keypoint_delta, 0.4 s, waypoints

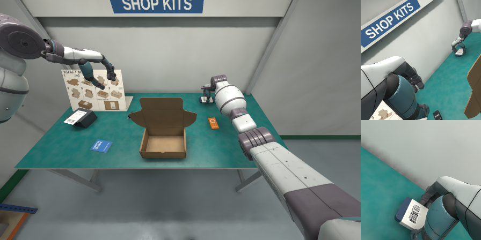R 218 626 807, 1 100 0, -4 0 100, 62, tips 21 15 153, 29 98 154, 6 98 154. L -332 282 489, 7 98 17, -42 18 -89, 40, tips 21 -28 153, 30 -88 154, 5 -88 154. Base. Head 0 48. Camera 1455, 0 74 67, 100 0 0

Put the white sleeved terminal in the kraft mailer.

R490345463510501517489500485t501512499i500493499m500496499 L500499500502500503498502495t500500500i500501500m500501500 B500500500 E500499
